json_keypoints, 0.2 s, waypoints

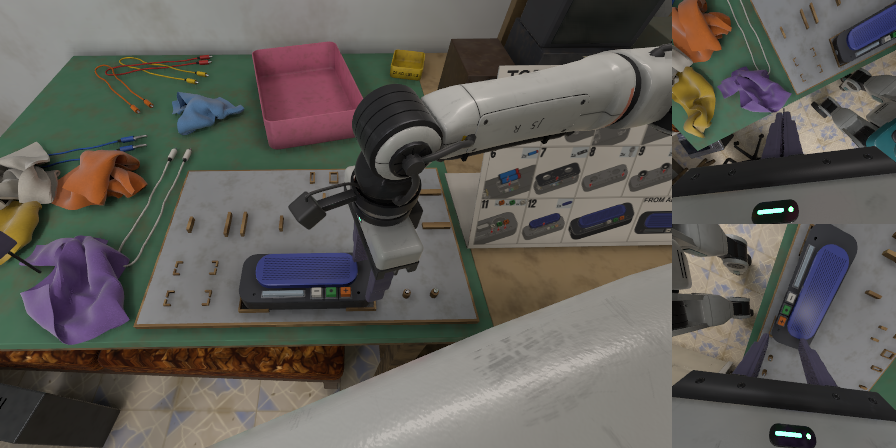R 331 -149 78, 1 1 -100, 99 -10 1, 56. L 435 245 228, 0 0 -100, -63 -78 0, 2. Base. Head -21 54. Camera 138 -26 513, 55 -21 -81, -35 -94 0
{"right": {"points": [330.0, -149.6, 198.1, 293.7, -144.8, 77.7, 369.1, -152.5, 78.5]}, "left": {"points": [435.2, 245.4, 347.9, 428.2, 236.7, 227.9, 442.1, 253.9, 227.9]}, "base": [0.0, 0.0, 0.000], "head": [-0.360, 0.944]}

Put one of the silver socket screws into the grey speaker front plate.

{"right": {"points": [307.4, -193.4, 191.1, 289.4, -193.5, 71.1, 325.4, -192.4, 71.1]}, "left": {"points": [435.1, 245.4, 347.9, 428.8, 237.7, 227.9, 441.5, 253.2, 227.9]}}
